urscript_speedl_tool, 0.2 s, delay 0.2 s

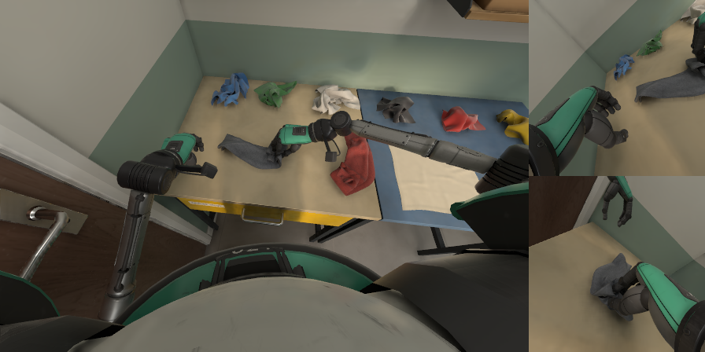R 58 511 361, -30 95 4, -94 -31 15, 4, tips 15 34 126, 23 51 126, 4 54 127, -13 49 122, -28 49 109. L -191 437 293, 0 97 26, 2 26 -97, 41, tips 15 -19 124, 21 -75 125, 4 -75 125, -13 -75 122, -28 -77 109. Base. Head -8 57. Camera 1321, 1 88 47, 100 -1 0

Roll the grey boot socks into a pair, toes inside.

speedl(in_tool([0.005, 0.036, -0.035, 0.28, -0.02, 0.07]), a=5) # right
rq_move(255) # right
set_thumb([0.000, 0.000, 0.000]) # right
set_index([0.000, 0.000, 0.000]) # right
set_middle([0.000, 0.000, 0.000]) # right
set_ring([0.000, 0.000, 0.000]) # right
set_little([0.000, 0.000, 0.000]) # right
speedl(in_tool([0.000, 0.000, 0.000, 0.00, 0.00, 0.00]), a=5) # left
rq_move(145) # left
set_thumb([0.000, 0.000, 0.000]) # left
set_index([0.000, 0.000, 0.000]) # left
set_middle([0.000, 0.000, 0.000]) # left
set_ring([0.000, 0.000, 0.000]) # left
set_little([0.000, 0.000, 0.000]) # left
set_base([0.000, 0.000, 0.00])
set_head([0.00, 0.00])
